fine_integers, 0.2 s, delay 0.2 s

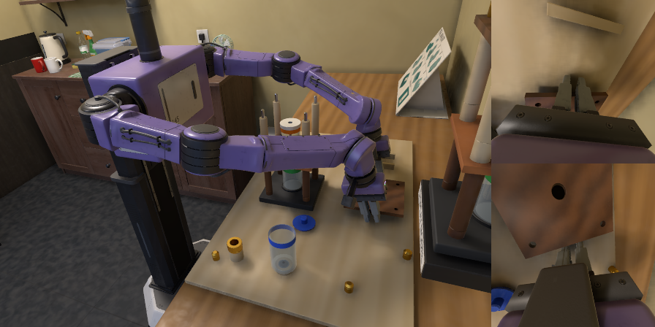R 687 -74 35, 26 11 -96, 97 -4 26, 13. L 686 100 34, 26 -11 -96, 97 4 26, 13. Base. Camera 696 -769 627, -38 76 -53, 92 39 -10
68721,-7430,3517,21538,21058,4038,1299,68554,10037,3382,20072,20532,1508,1306,0,0,0

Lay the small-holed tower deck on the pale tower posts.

68630,-7100,6489,21560,21114,4124,1299,68523,9670,6302,20053,20476,1424,1306,1,0,1
